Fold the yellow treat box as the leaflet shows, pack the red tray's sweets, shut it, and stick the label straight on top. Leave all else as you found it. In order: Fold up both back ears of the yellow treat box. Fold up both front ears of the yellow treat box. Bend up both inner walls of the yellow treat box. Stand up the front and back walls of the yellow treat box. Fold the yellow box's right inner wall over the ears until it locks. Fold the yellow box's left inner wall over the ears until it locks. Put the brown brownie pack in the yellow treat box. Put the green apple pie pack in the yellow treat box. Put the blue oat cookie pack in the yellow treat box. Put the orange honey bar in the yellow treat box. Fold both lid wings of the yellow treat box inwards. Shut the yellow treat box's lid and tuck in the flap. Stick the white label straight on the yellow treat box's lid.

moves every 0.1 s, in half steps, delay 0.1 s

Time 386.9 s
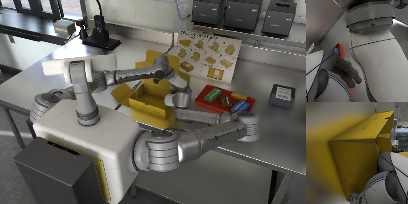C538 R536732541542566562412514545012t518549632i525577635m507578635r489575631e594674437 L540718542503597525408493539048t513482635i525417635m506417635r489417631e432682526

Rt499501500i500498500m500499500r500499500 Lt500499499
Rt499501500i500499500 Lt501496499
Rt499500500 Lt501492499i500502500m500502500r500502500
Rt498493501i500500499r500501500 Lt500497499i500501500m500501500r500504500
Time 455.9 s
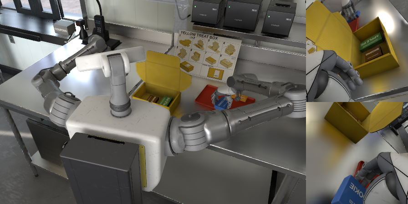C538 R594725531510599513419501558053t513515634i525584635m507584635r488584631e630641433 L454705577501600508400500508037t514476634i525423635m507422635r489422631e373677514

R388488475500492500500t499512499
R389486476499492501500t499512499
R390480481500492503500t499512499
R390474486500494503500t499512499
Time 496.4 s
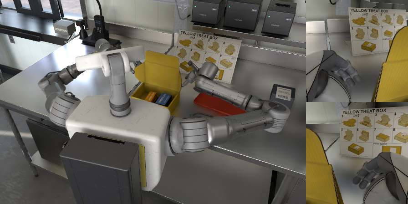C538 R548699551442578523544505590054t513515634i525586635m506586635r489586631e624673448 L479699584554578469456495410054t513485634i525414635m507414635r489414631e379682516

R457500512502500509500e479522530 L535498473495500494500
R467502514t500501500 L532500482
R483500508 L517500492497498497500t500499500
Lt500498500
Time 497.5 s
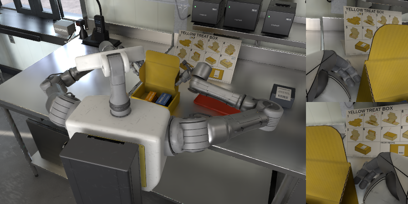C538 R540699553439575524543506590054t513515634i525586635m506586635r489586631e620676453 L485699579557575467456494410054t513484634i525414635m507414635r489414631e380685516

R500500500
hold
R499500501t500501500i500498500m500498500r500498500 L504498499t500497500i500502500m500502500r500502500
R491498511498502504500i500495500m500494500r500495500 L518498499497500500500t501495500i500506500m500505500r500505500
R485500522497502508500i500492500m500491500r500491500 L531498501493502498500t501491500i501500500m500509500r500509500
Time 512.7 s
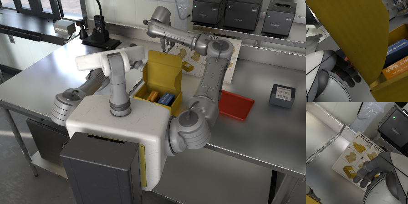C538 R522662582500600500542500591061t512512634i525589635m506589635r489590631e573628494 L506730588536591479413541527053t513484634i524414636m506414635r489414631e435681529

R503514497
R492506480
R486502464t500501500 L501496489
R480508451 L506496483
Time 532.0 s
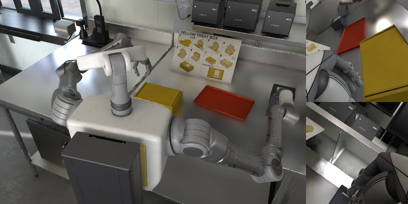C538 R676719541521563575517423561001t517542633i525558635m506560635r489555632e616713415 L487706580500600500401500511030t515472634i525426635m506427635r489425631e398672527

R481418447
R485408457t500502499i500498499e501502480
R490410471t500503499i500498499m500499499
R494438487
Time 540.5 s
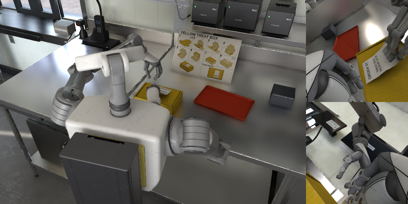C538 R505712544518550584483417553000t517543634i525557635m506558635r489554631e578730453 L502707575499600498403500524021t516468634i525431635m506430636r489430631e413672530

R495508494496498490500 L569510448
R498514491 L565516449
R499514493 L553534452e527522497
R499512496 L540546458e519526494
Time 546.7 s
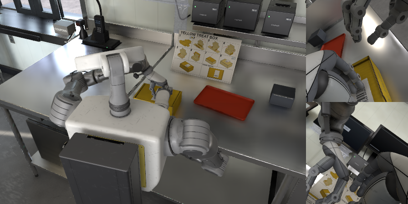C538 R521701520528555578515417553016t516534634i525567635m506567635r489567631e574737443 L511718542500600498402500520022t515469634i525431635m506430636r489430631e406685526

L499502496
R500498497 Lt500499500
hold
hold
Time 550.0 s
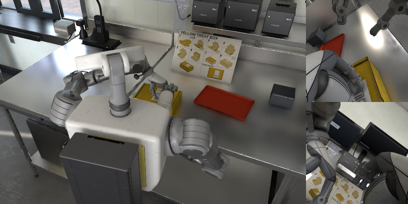C538 R524699517531553579519415549053t513516634i525586635m507586635r489586631e574738440 L512719541500600498402500520021t516467634i525431635m506430635r489429632e406685526

Lm500499501
Lm500498501
Lt500502500m500497501
L494486500t499506500i500495500m500494501r500497500
L487450504t498511500i500491500m500489501r500494500
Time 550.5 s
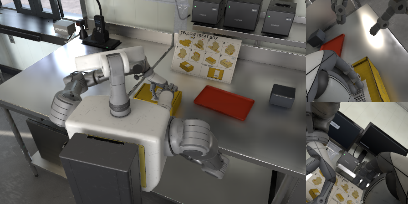C538 R525699517531553579519415549053t513516634i525586635m507586635r489586631e574738440 L512719541500600498402500520021t516468634i525430635m506431635r489429632e406685526

L475418512t498511500i500489500m500488500r500491500
L458410519t498510500i500490500m500490500r500489500
L439426528t499507500i500492500m500493500r500491500
L427442536
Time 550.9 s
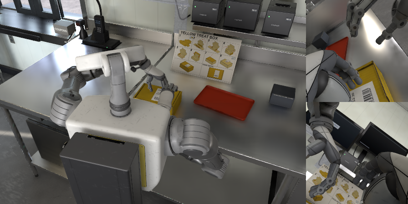C538 R525699517531553579519415549053t513516634i525586635m507586635r489586631e574738440 L507707543500600498402500520045t514480634i525419636m506418635r489420632e402678527

L419458541i500498500
L414468543
L432478532
L465488515
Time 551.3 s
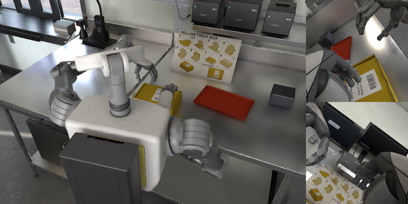C538 R524699517531553579519415549053t513516634i525586635m507586635r489586631e574738440 L491697552500600498402501520053t513484634i525414635m506414636r489414632e392672525

hold
hold
hold
hold
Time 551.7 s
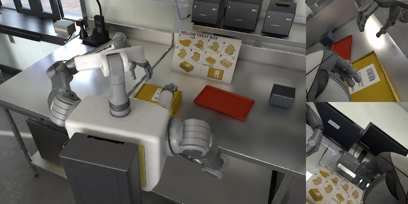C538 R525699517531553579519415549053t513516634i525586635m507586635r489586631e574738440 L487696554500600498402500520053t513484634i525414635m506414636r489414632e389671524

hold
hold
hold
hold
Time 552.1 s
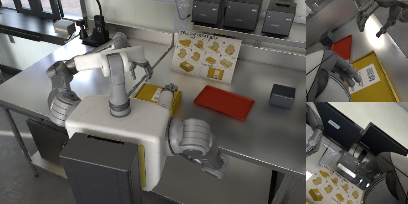C538 R524699517531553579519415549053t513516634i525586635m507586635r489586631e574738440 L487696554500600498402500520053t513484634i525414635m506414636r489414632e389671524

hold
hold
hold
hold
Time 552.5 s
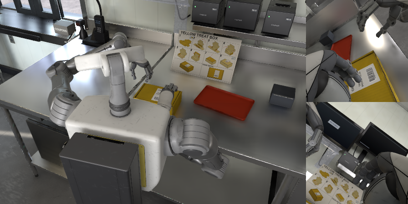C538 R524699517531553579519415549053t513516634i525586635m507586635r489586631e574738440 L487696554500600498402500520053t513484634i525414635m506414636r489414632e389671524

done
